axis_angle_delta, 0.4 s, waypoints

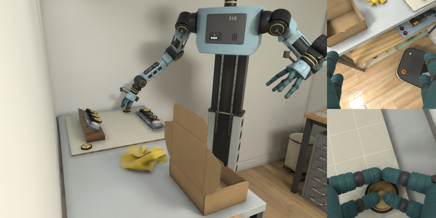R 150 -630 877, 33 -42 -85, -79 -62 0, 0, tips 19 -6 110, 19 8 110, -19 10 110, -19 -10 110. L 315 288 1165, 29 -58 -76, -92 -40 -4, 112, tips 19 66 131, 19 -66 131, -19 -66 131, -19 66 131. Base. Camera 1338 325 1374, -84 -45 -31, -48 88 2

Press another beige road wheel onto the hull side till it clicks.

right position: 1.2 4.1 5.0; rotation: 0.34 0.44 -0.83 0.6; thumb: 0.0 0.0 -0.1; index: 0.0 -0.1 -0.1; middle: 0.0 -0.4 -0.3; ring: 0.0 0.4 -0.3
left position: 0.1 0.0 0.0
base: 0.0 0.0 0.0
